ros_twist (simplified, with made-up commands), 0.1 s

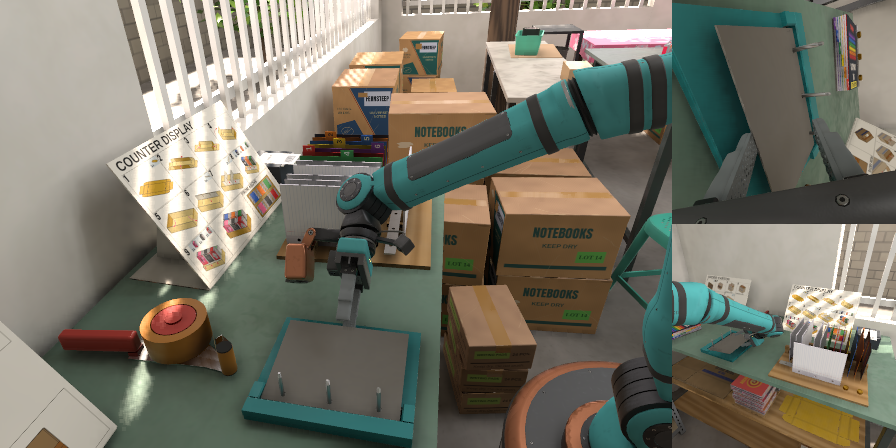R 627 -59 876, 27 81 -51, 16 49 86, 55. Base. Camera 669 472 1369, -5 -86 -51, -99 9 -5

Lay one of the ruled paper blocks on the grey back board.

twist: {linear: {x: -0.006, y: -0.015, z: 0.007}, angular: {x: -0.24, y: 0.10, z: -0.04}}
gripper: {position: 0.055}
cmd_vel: {linear: {x: 0.000, y: 0.000}, angular: {z: 0.00}}
